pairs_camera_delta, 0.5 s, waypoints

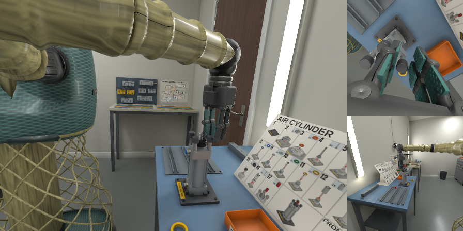R 127 55 495, -6 97 22, 67 20 -71, 26. Base. Camera 376, 6 -97 -22

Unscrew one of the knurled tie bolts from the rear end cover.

position x=+3 y=+1 z=-6 rotation rx=-1.1 ry=+21.8 rz=+5.1 grip=-1 | base forward=+0 left=+0 turn_left=+0.0
